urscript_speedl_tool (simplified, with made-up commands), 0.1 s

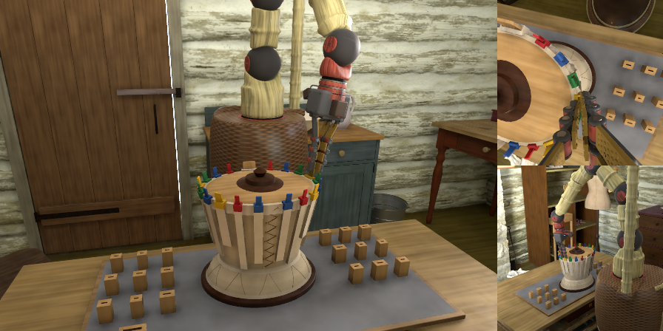R 159 262 793, -19 98 -8, 85 20 48, 2. Base. Camera 551, 0 32 95, 100 0 0

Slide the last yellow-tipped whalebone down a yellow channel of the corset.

speedl(in_tool([0.000, 0.000, 0.000, 0.00, 0.00, 0.00]), a=5)
rq_move(230)
set_base([0.000, 0.000, 0.00])
